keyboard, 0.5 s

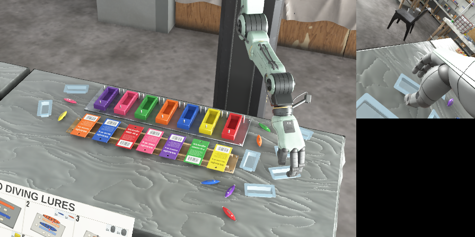R 382 1060 1114, 0 100 -3, 16 -3 -99, 60, tips 20 16 149, 30 95 150, 8 96 150, -13 49 79. Base. Camera 1113, 1 62 78, 100 -2 0

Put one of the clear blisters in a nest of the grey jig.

> a3 f28 w1 x1
